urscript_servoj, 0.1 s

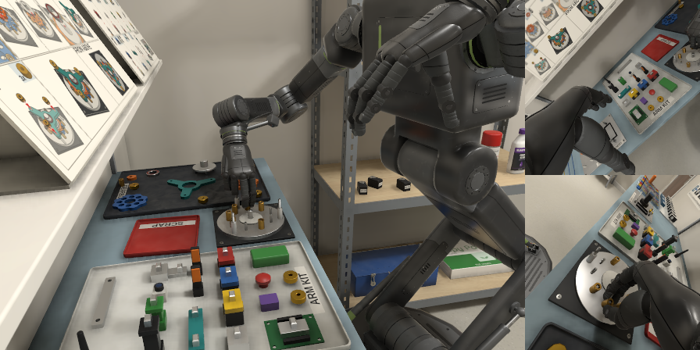R joints 22 47 -31 114 73 -71 -40, 367 -171 768, 0 0 -100, 22 98 0, 6, tips 14 35 124, 23 56 125, 6 57 125, -10 43 56, -22 42 51. L joints 63 89 -27 144 96 -78 33, 302 262 1053, -1 0 -100, -91 41 1, 96, tips 15 12 123, 21 -106 124, 4 -106 125, -13 -107 122, -28 -104 102. Torso joints 259. Base. Camera 648 648 1185, -34 -86 -38, -92 38 -4
servoj([0.3802, 0.8164, -0.5434, 1.9923, 1.2754, -1.2426, -0.6938]) # right
rq_move(239) # right
set_thumb([0.014, 0.035, 0.124]) # right
set_index([0.023, 0.056, 0.125]) # right
set_middle([0.006, 0.057, 0.125]) # right
set_ring([-0.010, 0.043, 0.056]) # right
set_little([-0.022, 0.042, 0.051]) # right
servoj([1.0937, 1.5582, -0.4750, 2.5081, 1.6741, -1.3547, 0.5822]) # left
rq_move(0) # left
set_thumb([0.015, 0.012, 0.123]) # left
set_index([0.021, -0.106, 0.124]) # left
set_middle([0.004, -0.106, 0.125]) # left
set_ring([-0.013, -0.107, 0.122]) # left
set_little([-0.028, -0.104, 0.102]) # left
set_torso([0.259])
set_base([0.000, 0.000, 0.0000])

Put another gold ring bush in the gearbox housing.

servoj([0.3826, 0.8171, -0.5433, 1.9969, 1.2755, -1.2459, -0.6884]) # right
rq_move(238) # right
set_thumb([0.014, 0.034, 0.124]) # right
set_index([0.023, 0.057, 0.125]) # right
set_middle([0.006, 0.058, 0.125]) # right
set_little([-0.022, 0.042, 0.050]) # right
set_base([0.000, 0.000, -0.0001])
